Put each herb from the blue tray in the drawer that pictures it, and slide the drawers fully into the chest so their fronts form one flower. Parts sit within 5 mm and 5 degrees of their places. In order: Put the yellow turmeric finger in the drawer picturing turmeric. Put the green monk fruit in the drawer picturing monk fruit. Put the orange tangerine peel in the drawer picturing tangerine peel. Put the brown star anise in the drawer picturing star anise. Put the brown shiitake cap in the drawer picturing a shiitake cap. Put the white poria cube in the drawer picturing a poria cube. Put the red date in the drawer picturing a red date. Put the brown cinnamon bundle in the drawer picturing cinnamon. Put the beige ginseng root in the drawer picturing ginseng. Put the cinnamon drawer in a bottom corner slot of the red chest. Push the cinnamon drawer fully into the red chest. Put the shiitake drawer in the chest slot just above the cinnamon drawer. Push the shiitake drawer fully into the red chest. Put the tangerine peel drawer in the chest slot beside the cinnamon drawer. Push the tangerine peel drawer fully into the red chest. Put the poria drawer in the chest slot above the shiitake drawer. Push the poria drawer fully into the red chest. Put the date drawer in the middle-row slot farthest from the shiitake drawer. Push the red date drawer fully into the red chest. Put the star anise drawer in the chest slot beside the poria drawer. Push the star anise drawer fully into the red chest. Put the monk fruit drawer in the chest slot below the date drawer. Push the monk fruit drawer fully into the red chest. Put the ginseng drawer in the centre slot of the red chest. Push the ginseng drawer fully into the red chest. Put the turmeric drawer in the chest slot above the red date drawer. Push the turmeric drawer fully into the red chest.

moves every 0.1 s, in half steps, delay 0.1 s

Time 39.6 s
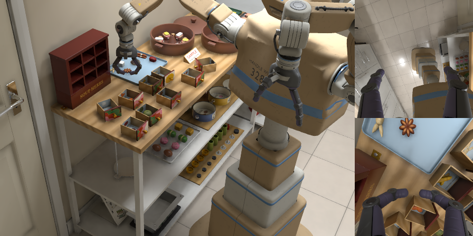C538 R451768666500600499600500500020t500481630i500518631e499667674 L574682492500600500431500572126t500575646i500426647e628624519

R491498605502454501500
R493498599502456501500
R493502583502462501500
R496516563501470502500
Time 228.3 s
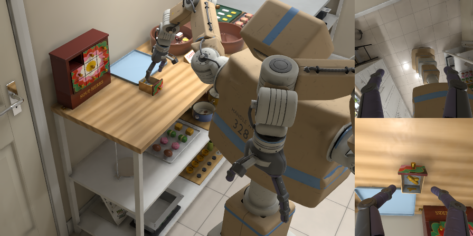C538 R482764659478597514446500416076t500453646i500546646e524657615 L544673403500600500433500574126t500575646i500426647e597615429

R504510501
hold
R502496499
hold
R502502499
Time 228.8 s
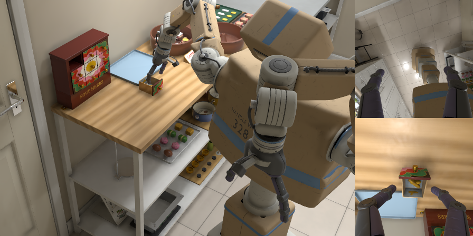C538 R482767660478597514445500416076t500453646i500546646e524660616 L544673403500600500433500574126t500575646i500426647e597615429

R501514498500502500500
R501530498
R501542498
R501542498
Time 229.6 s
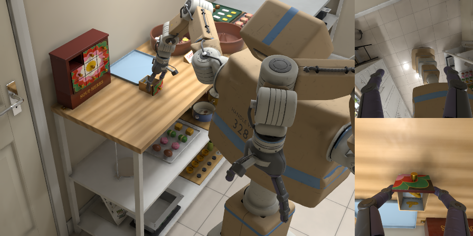C538 R482778659478597514445500417076t500453646i500546646e522668618 L544673403500600500433500574126t500575646i500426647e597615429

R502496499
hold
Rt500512500i500488500
hold
Rt500512500i500489500
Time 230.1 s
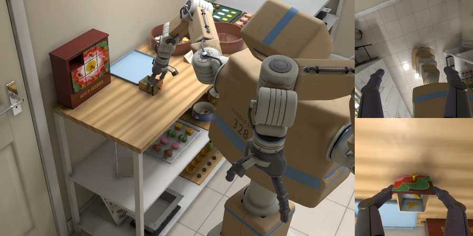C538 R482778659478597514445500417072t500455646i500544647e522668618 L544673403500600500433500574126t500575646i500426647e597615429

Rt500501500i500495500
Rt500507499i500484498
Rt500514497i500475495
R502494499t500516497i500475495
R502490499t500519496i500473494
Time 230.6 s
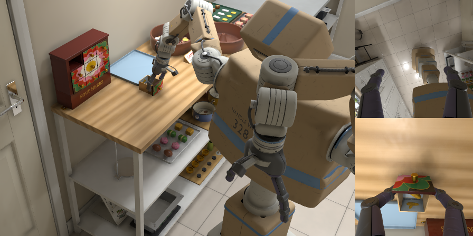C538 R482778659479597514445500417063t500460646i500539647e522668618 L544673403500600500433500574126t500575646i500426647e597615429

R502482499
R502470501e495478495
R502452499
R502430499
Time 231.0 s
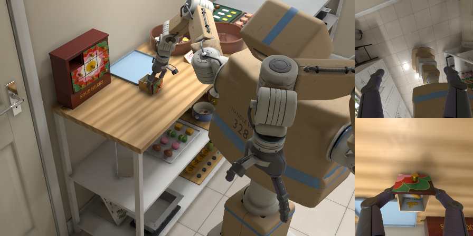C538 R482775659479597514445500417062t500460646i500539647e522666618 L544673403500600500433500574126t500575646i500426647e597615429

R496420493
R482420481499498502500
R462432465
R443446448501496504500
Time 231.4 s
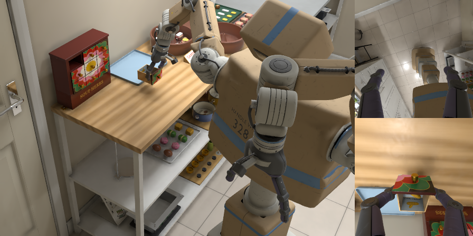C538 R480761658478597515445500416062t500460646i500539647e523654614 L545673403500600500433500574126t500575646i500426647e597615428

R430454436503496505500
R426456429503496505500
R424456428503496505500
R424456428502494507500
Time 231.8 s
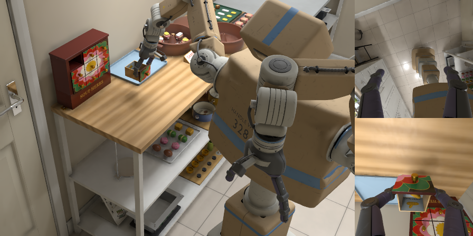C538 R466751646476596516447500415062t500460646i500539647e519646610 L544673403500600500433500574126t500575646i500426647e597615429

R424458428500494506500
R422456428500496506500
R424456428501496504500
R425456431503496505500
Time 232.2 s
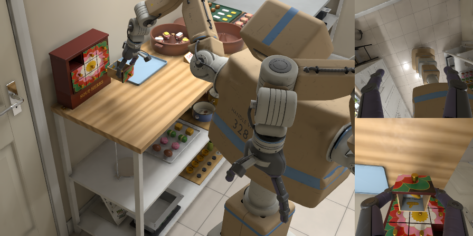C538 R450743631472595516450500414062t500460646i500539647e512641605 L544673403500600500433500574126t500575646i500426647e597615429

R426458435502494507500
R428462444
R430468467501496504500
R436480494
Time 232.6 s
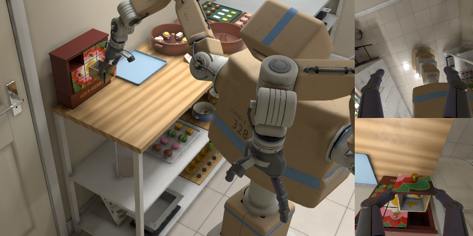C538 R434735618468593517452500412062t500460646i500539647e504639601 L544673403500600500433500574126t500575646i500426647e597615429

R445488513
R462494519
R477496517
hold
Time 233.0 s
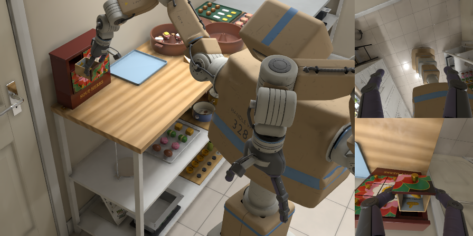C538 R422733619468593517453500412062t500460646i500539647e495642598 L544673403500600500433500574126t500575646i500426647e598615429

R502496501501500502500
hold
hold
R504496501
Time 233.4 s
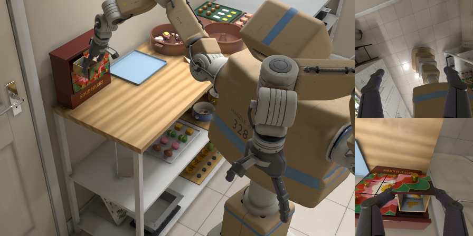C538 R421733620467593517453500412062t500460646i500539647e495643598 L544673403500600500433500574126t500575646i500426647e598615428

R501496502501498502500
R498496506502498507500
R494496509502498507500
R493498511
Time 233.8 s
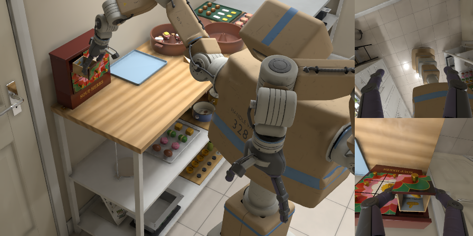C538 R420733620465592518454500411062t500460646i500539647e495643599 L544673403500600500433500574126t500575646i500426647e598615429

R493500511
R496500509
R492496508500500500500
R488492507499504496500
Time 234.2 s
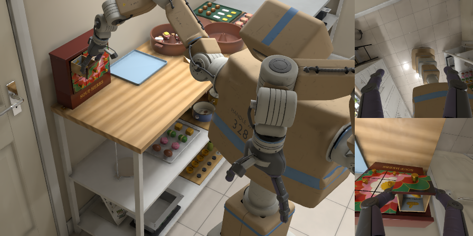C538 R418733622464592518454500411062t500460646i500539647e494645599 L544673403500600500433500574126t500575646i500426647e598615429

R481488508494508490500
R473486509491512485500
R470488511493512488500
R470490513496508493500
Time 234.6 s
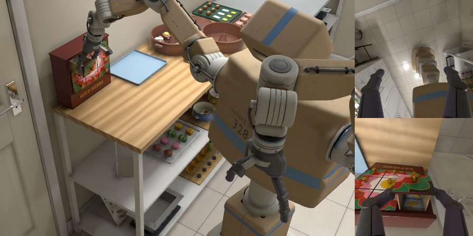C538 R414732624471594516450500413062t500460646i500539647e487647595 L544673403500600500433500574126t500575646i500426647e598615428

R473492516499504498500
R479494515
R487496511
hold
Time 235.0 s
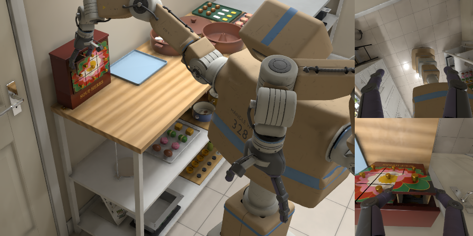C538 R408731627475596515447500415062t500460646i500539647e477653590 L544673403500600500433500574126t500575646i500426647e598615428

hold
hold
hold
hold
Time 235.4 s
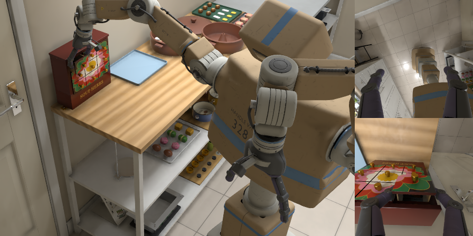C538 R406731628475596516447500415062t500460646i500539647e476655589 L544673403500600500433500574126t500575646i500426647e598615428

R506496500
hold
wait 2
R505496497498500499500t500509499i500486498
Rt500501500i500499500
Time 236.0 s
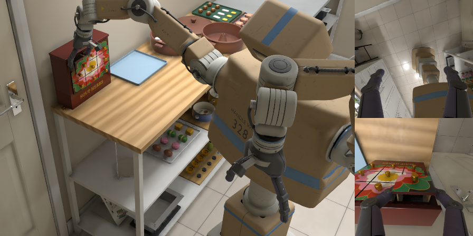C538 R407731628475596516447500415062t500460646i500539647e477654590 L544673403500600500433500574126t500575646i500426647e598615428

Rt500498500i500502500
R506496500t500496500i500504500
Rt500490500i500510500
Rt500488500i500512500
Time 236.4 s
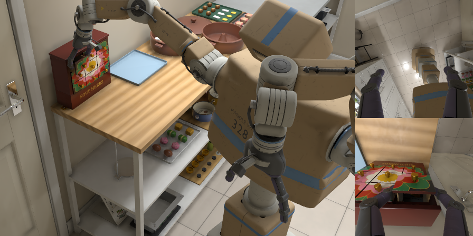C538 R407731628475596515447499415069t500457646i500542647e476655590 L544673403500600500433500574126t500575646i500426647e598615428

Rt500492500i500509500
Ri500504500
hold
hold
R509496496
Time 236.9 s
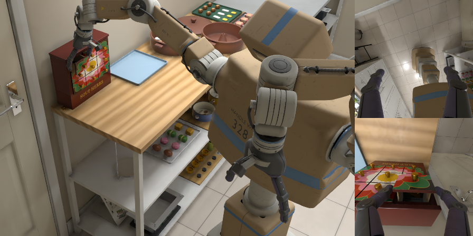C538 R407731628475596515447499415088t500447646i500552647e476654590 L544673403500600500433500574126t500575646i500426647e598615428

R520494489500498500500
R528492478500494500500
R535490470500490500500
R530490462500486500500
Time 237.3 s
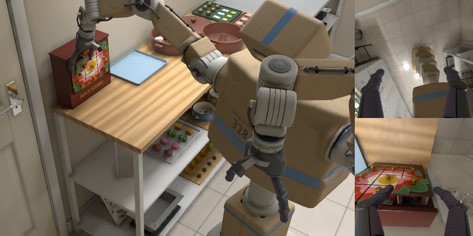C538 R410731625475596514449499414088t500447646i500552647e480652591 L544673403500600500433500574126t500575646i500426647e598615428

R517488459500478500500
R498488467500476500500
R482492481500480500500
R473494499500488500500
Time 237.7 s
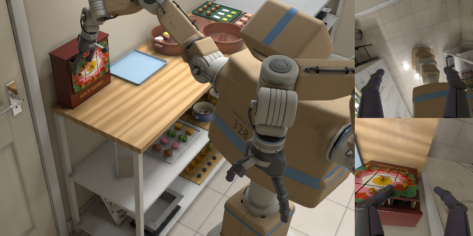C538 R411729618473596511462500408088t500447646i500552647e485647593 L544673403500600500433500574126t500575646i500426647e598615429

R472496513
R475496518
R481496516
R489496510
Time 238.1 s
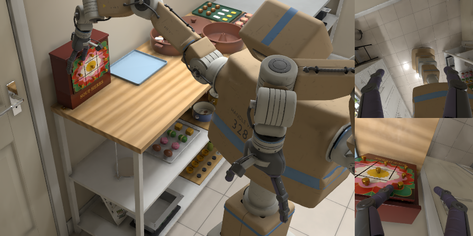C538 R405729620473596510465500406088t500447646i500552647e479650590 L544673403500600500433500574126t500575646i500426647e598615429

hold
hold
hold
hold
R514498493
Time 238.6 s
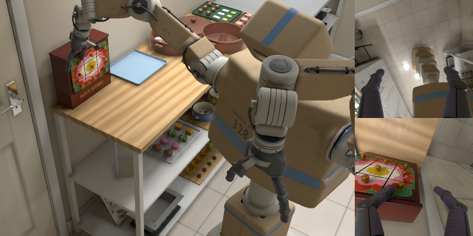C538 R404729621473596510465500406088t500448646i500552647e477652589 L544673403500600500433500574126t500575646i500426647e598615429

R527496482
R549494469500502500500
R566488461500508500500
R583484451500514500500e565450521
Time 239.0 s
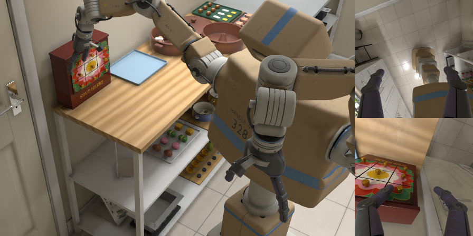C538 R408729618472596510464500407088t500447646i500552647e482648592 L544673403500600500433500574126t500575646i500426647e598615429

R588480448500520500500
R579480452501520498500
R567480457499520498500
R549484469499516498500
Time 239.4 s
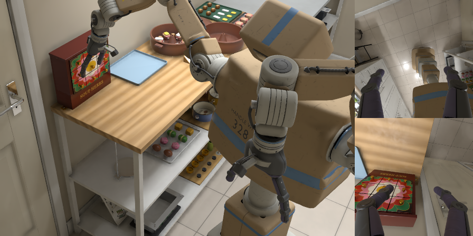C538 R424726608473595514454500411088t500447646i500552647e496639596 L545673403500600500433500574126t500575646i500426647e598615429

R534488482498512499500
R519494490
hold
hold
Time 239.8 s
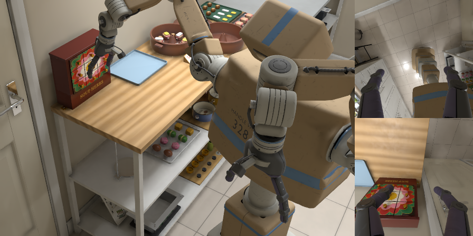C538 R431724604475595516446499416088t500447646i500552647e501636596 L544673403500600500433500574126t500575646i500426647e597615429

hold
hold
hold
R502496499
hold
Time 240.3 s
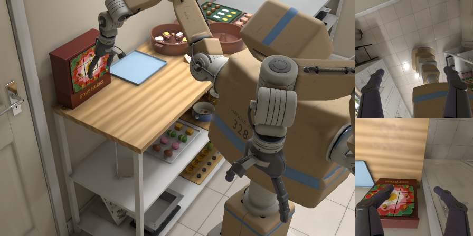C538 R431724603475596515446499416088t500447646i500552647e501636596 L544673403500600500433500574126t500575646i500426647e598615429

hold
hold
hold
hold
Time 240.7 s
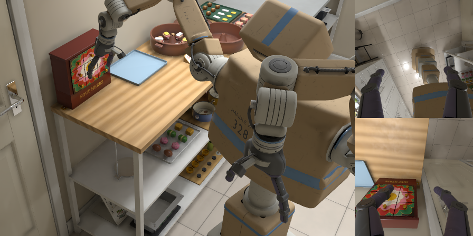C538 R431724603475596515446499416088t500447646i500552647e501636596 L544673403500600500433500574126t500575646i500426647e598615429

hold
hold
hold
hold
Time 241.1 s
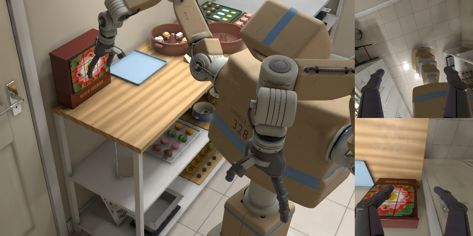C538 R431724603475596515446499416088t500447646i500552647e501636596 L544673403500600500433500574126t500575646i500426647e598615429

done
